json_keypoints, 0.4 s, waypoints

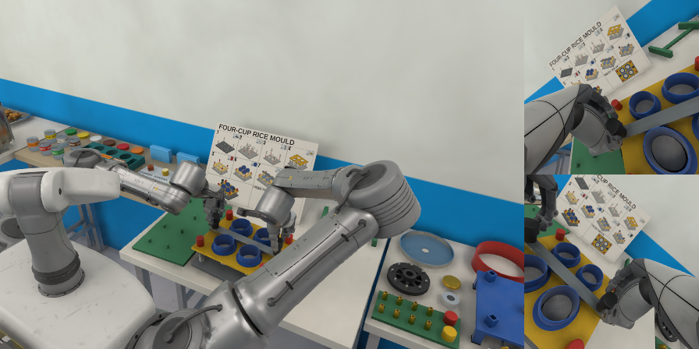R 604 -111 139, 0 0 -100, 98 19 0, 30, tips 15 27 135, 26 73 135, 7 72 135, -11 43 71. L 604 113 139, 0 -1 -100, -98 -19 0, 30, tips 14 -26 134, 25 -71 136, 6 -72 135, -11 -43 72. Base. Camera -171 -496 893, 74 42 -52, 51 -86 3
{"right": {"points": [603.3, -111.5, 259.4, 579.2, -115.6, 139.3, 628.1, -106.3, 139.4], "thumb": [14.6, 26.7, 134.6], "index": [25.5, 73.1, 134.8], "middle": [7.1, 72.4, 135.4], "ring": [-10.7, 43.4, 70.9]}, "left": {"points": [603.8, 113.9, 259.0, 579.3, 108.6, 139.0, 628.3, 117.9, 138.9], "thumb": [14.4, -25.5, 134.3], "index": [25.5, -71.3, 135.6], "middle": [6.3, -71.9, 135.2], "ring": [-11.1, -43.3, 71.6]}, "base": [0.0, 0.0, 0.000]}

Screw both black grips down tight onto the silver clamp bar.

{"right": {"points": [603.7, -110.5, 259.1, 589.6, -102.7, 139.2, 617.7, -117.5, 139.1], "thumb": [15.8, 40.4, 131.2], "index": [24.8, 64.0, 133.9], "middle": [6.8, 67.8, 133.3], "ring": [-10.7, 43.4, 67.9]}, "left": {"points": [603.3, 113.9, 258.6, 589.4, 121.2, 138.7, 617.0, 106.6, 138.6], "thumb": [15.8, -44.2, 130.5], "index": [24.6, -63.6, 133.4], "middle": [6.3, -61.3, 132.6], "ring": [-11.1, -43.4, 67.6]}}
